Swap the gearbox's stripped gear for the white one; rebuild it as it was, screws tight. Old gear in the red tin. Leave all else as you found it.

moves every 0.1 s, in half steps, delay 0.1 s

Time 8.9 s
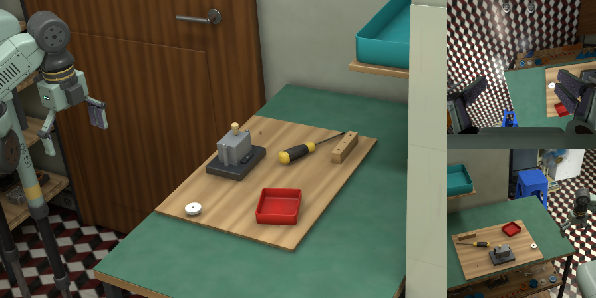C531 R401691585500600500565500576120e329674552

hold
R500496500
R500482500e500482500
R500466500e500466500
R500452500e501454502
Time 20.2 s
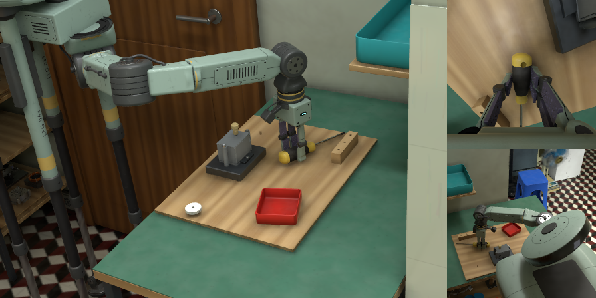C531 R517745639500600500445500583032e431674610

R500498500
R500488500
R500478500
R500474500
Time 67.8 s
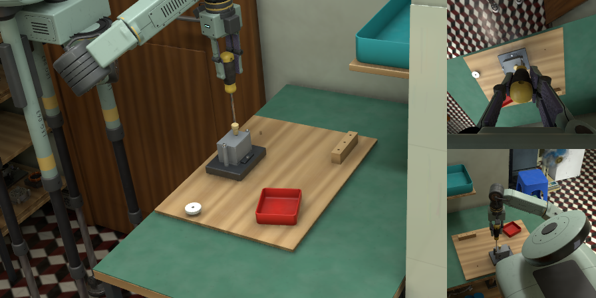C531 R481688648501600500565500576031e407661607

R503506498501386502500e502502499
R502508499501428502500
R500508500500470500500
hold
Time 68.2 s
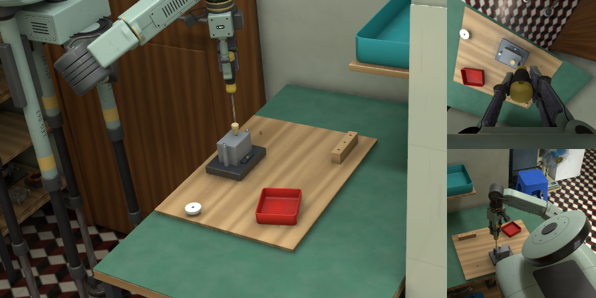C531 R481688648500600500506500600031e408661607

hold
R500496500
R500488500
R500486500e498486505
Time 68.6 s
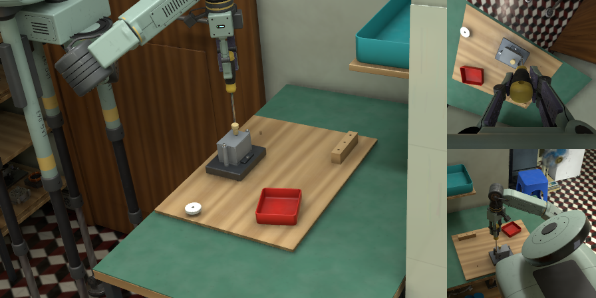C531 R481688648500600500504500600031e408661607

R500490500500510500500
R500496500500550500500
R500498500500594500500
R500498500500620500500
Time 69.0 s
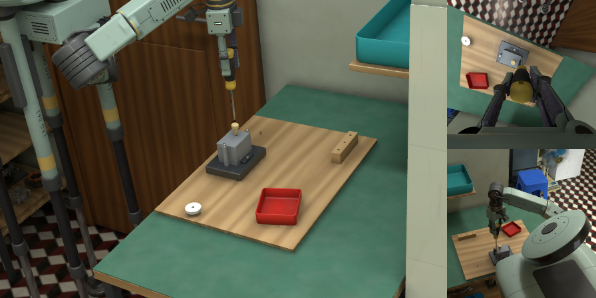C531 R481687648500600500528500596031e407657609

R499500498502624499500e476464518
R497500499501626497500e488488507
R499500503499622498500e501506497
R501498502500624500500e503500501
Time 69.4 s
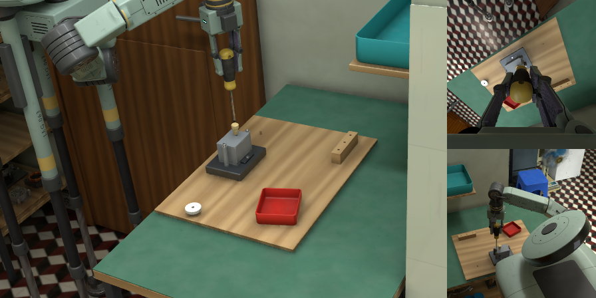C531 R481686648500600500592500540031e402650612

R501500502500626500500e501496502
R500500500500624500500e500498500
R501500502500624500500e501504497
R499500498502624499500e503506498
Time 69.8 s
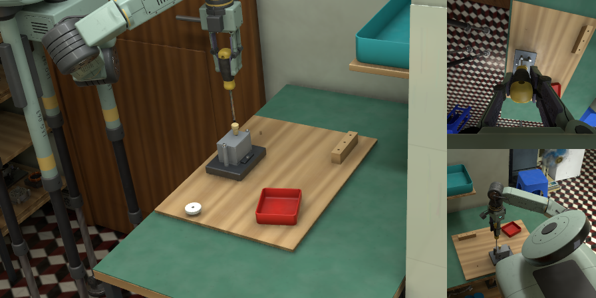C531 R481686649500600500588500452031e402650612

R502500499500622500500e499502498
R502500499500624500500e500500500
R500500500500624500500e500500500
R500498500500622500500e498498501
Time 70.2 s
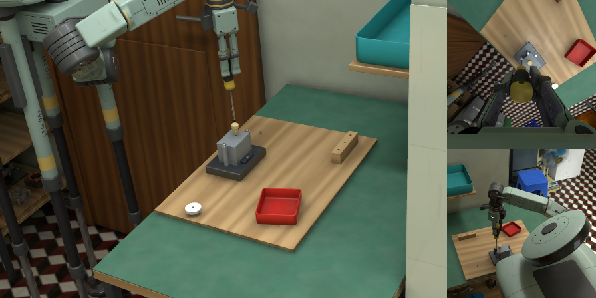C531 R481686648500600500518500402031e403650612

R500498500500622500500e498498501
R500500500500626500500e502502499
R500500500500626500500e503506496
R500500500500622500500e499496503
